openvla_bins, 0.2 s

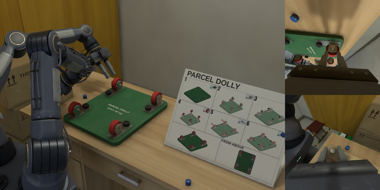R -412 10 1460, -75 56 34, 2 -50 87, 32. L -151 -96 1586, 54 84 3, 60 -41 69, 28. Base. Camera 1550, -2 -87 -50

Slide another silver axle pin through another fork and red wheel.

128 130 129 128 128 128 74 128 128 128 128 128 128 66 128 128 128
